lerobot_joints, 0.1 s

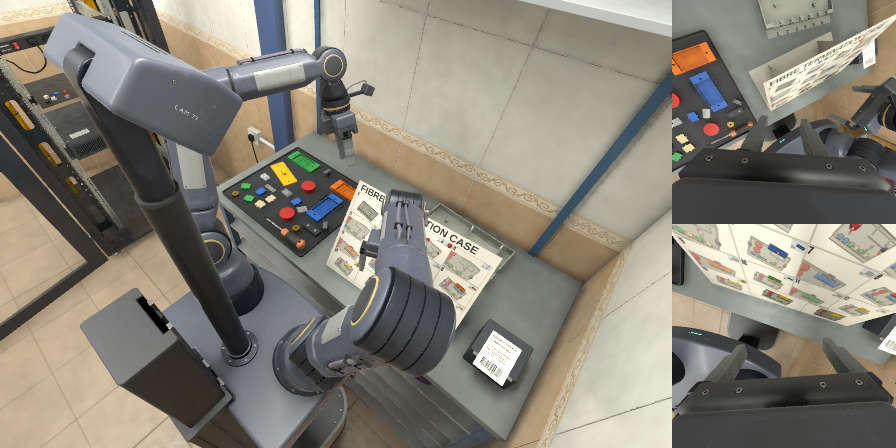R joints -5 0 16 121 -20 67 5, 310 -175 218, 0 0 -100, 42 -91 0, 110. L joints -18 18 9 78 -3 87 0, 429 63 369, -3 -33 -94, -46 -83 31, 46. Torso joints 574. Base. Camera -109 -364 902, 50 42 -76, 67 -75 2
{"right_j1.pos": -4.6, "right_j2.pos": -0.2, "right_j3.pos": 15.6, "right_j4.pos": 121.4, "right_j5.pos": -20.2, "right_j6.pos": 67.4, "right_j7.pos": 4.8, "right_grip.pos": 100, "left_j1.pos": -18.3, "left_j2.pos": 17.9, "left_j3.pos": 9.2, "left_j4.pos": 77.6, "left_j5.pos": -2.6, "left_j6.pos": 86.6, "left_j7.pos": 0.1, "left_grip.pos": 42, "t1.pos": 573.5, "forward.pos": 0.0, "left.pos": 0.0, "turn_left.pos": 0.0}

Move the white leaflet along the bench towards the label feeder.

{"right_j1.pos": -4.6, "right_j2.pos": 0.6, "right_j3.pos": 15.5, "right_j4.pos": 127.5, "right_j5.pos": -21.7, "right_j6.pos": 61.0, "right_j7.pos": 3.4, "right_grip.pos": 100, "left_j1.pos": -17.7, "left_j2.pos": 22.1, "left_j3.pos": 11.7, "left_j4.pos": 76.3, "left_j5.pos": 1.3, "left_j6.pos": 82.8, "left_j7.pos": -6.3, "left_grip.pos": 42, "t1.pos": 573.6, "forward.pos": 0.1, "left.pos": -0.1, "turn_left.pos": 0.0}
